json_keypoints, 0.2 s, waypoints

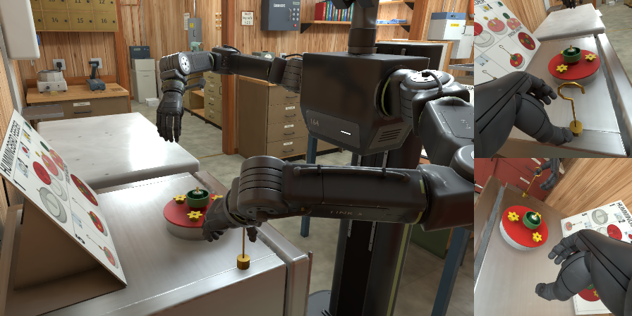R 468 -235 171, 0 0 -100, 49 87 0, 41, tips 13 12 104, 18 66 106, 3 66 106, -10 67 103, -23 68 92. L 496 163 95, -39 -24 -89, -50 87 -1, 51, tips 13 -6 105, 18 -70 106, 3 -70 106, -11 -71 103, -23 -72 92. Base. Camera 756 640 443, -45 -82 -35, -88 48 1
{"right": {"points": [468.2, -235.5, 290.9, 453.0, -261.9, 170.9, 483.3, -208.6, 171.0], "thumb": [13.0, 12.2, 104.3], "index": [17.7, 66.2, 105.6], "middle": [3.1, 65.9, 105.6], "ring": [-10.4, 66.7, 102.6], "little": [-23.1, 67.9, 91.5]}, "left": {"points": [543.1, 191.7, 202.2, 478.5, 194.3, 95.0, 514.3, 132.6, 95.6], "thumb": [12.9, -5.9, 105.0], "index": [17.7, -70.1, 105.6], "middle": [3.2, -69.7, 105.5], "ring": [-10.5, -70.6, 102.5], "little": [-23.2, -72.1, 91.5]}, "base": [0.0, 0.0, 0.000]}

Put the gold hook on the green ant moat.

{"right": {"points": [467.8, -235.7, 291.1, 452.6, -262.1, 171.0, 482.9, -208.8, 171.1], "thumb": [13.1, 12.2, 104.3], "index": [17.7, 66.8, 105.6], "middle": [3.1, 65.8, 105.6], "little": [-23.0, 68.1, 91.5]}, "left": {"points": [537.0, 188.8, 164.7, 473.0, 190.8, 57.4, 507.9, 130.8, 58.0], "thumb": [12.9, -8.2, 105.0], "index": [17.8, -70.4, 105.6], "middle": [3.2, -70.0, 105.5], "little": [-23.2, -72.4, 91.9]}, "base": [-0.1, 0.0, 0.000]}
